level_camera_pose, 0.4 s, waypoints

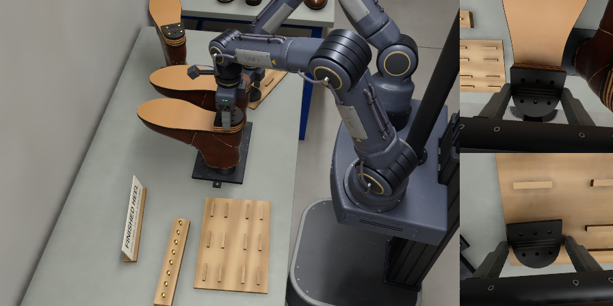R 58 1161 1225, 0 100 0, 52 0 86, 82. L -13 942 909, 0 100 0, 15 0 99, 70. Base. Camera 1189, -1 77 63, 100 1 0
R515790556500600500552500586082 L497736477500600500515500599070 B500500500

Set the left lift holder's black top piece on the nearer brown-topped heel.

R515791556500600500552500586063 L497736477500600500515500599082
